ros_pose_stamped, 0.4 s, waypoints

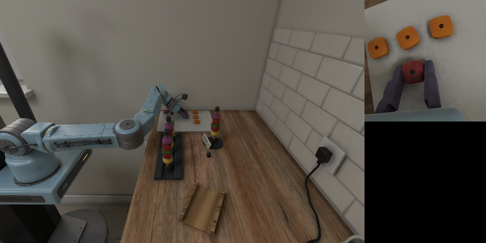R 687 320 28, 74 -6 -67, -8 -100 0, 30. Camera 668 -561 503, 0 87 -50, 100 0 1
pose: {position: {x: 0.6875, y: 0.3197, z: 0.0284}, orientation: {x: 0.914, y: -0.038, z: 0.404, w: 0.019}}
gripper: {position: 0.0300}

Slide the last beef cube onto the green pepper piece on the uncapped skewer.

pose: {position: {x: 0.6875, y: 0.3197, z: 0.0284}, orientation: {x: 0.914, y: -0.038, z: 0.404, w: 0.018}}
gripper: {position: 0.0230}
